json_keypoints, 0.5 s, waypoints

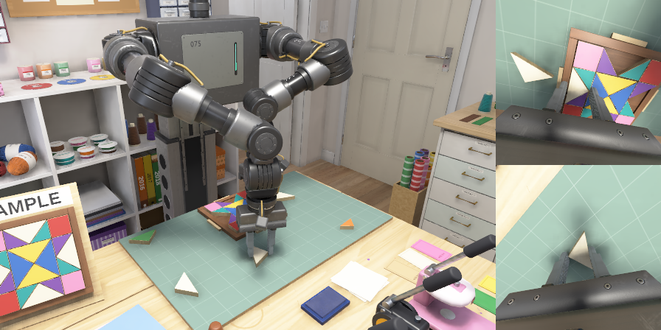R 576 -151 31, 0 0 -100, -39 -92 0, 38. L 387 -17 42, 0 0 -100, 8 -100 0, 42. Base. Camera 1165 -604 604, -74 52 -42, 58 82 0
{"right": {"points": [576.2, -150.5, 150.5, 587.4, -124.3, 30.5, 564.7, -177.3, 30.6]}, "left": {"points": [386.4, -16.9, 162.0, 389.1, -47.7, 42.1, 384.4, 13.7, 42.0]}, "base": [0.0, 0.0, 0.000]}

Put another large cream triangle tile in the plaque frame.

{"right": {"points": [530.3, -147.6, 184.2, 537.7, -122.9, 64.2, 522.9, -172.5, 64.3]}, "left": {"points": [385.6, 6.3, 177.3, 398.4, -24.9, 57.3, 373.7, 37.8, 57.2]}}
